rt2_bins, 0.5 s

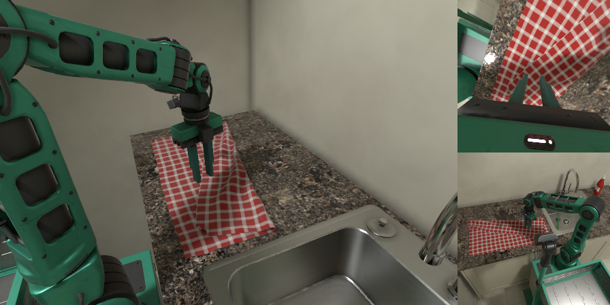R 547 187 1002, 0 1 -100, 95 32 1, 32. Camera 396 -430 1444, 30 81 -51, 92 -38 -5

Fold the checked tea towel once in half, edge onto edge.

0 167 218 128 129 130 87 174
